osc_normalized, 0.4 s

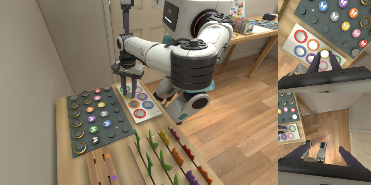R 348 -134 1030, 0 0 -100, 0 -100 0, 128. L 366 204 832, 0 0 -100, 88 -47 0, 36. Base. Camera 398 703 1285, -12 -74 -67, -99 14 2

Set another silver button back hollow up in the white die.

[0.000, 0.000, 0.000, 0.000, 0.000, 0.000, -1.00, 0.002, 0.002, -0.024, 0.000, 0.000, 0.000, 0.28, 0.000, 0.000, 0.000]
